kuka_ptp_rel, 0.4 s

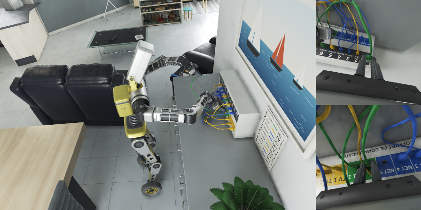R joints 88 24 -101 76 45 -63 79, 661 -140 1009, 70 -14 -70, 18 98 -2, 15. L joints 84 34 -63 105 54 -89 52, 556 112 1183, 69 -12 -71, 17 99 0, 15. Torso joints 475. Base. Camera 60 -1157 2114, 7 74 -67, 98 -19 -10

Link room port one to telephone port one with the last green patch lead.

R: PTP_REL {A1 0.09, A2 0.47, A3 -0.04, A4 1.36, A5 -0.50, A6 -0.58, A7 0.75}
R: GRIP(29.8)
L: PTP_REL {A1 0.04, A2 0.07, A3 0.05, A4 0.25, A5 0.02, A6 -0.12, A7 0.12}
L: GRIP(0.0)
